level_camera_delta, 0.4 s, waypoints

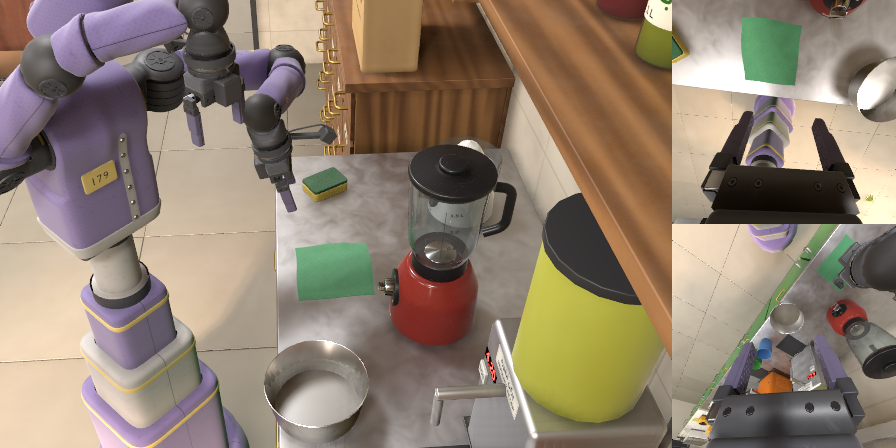R -168 561 850, 0 100 0, 65 0 76, 68. L -82 803 1001, 24 97 4, 7 2 -100, 68. Camera 1921, 0 66 75, 100 0 0

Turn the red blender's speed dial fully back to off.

R500500500500500500500 L565572443531517463500
